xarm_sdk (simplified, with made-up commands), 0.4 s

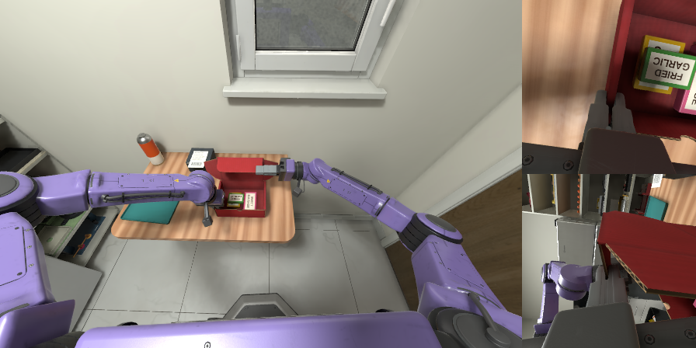R 551 -14 187, 6 100 -1, 30 -2 -95, 2. L 487 159 59, 26 -2 -96, -7 -100 0, 8. Base. Camera 127 -3 675, 64 -3 -77, -4 -100 0
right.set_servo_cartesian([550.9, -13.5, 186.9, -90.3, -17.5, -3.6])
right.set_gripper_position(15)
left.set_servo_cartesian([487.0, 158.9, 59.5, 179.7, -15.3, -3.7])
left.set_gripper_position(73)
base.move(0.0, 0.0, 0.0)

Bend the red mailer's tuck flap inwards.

right.set_servo_cartesian([548.6, -13.7, 211.1, -89.8, 13.0, -3.7])
right.set_gripper_position(3)
left.set_servo_cartesian([486.9, 159.3, 59.3, 180.2, -14.7, -3.7])
left.set_gripper_position(0)
base.move(-0.1, 0.0, 0.0)
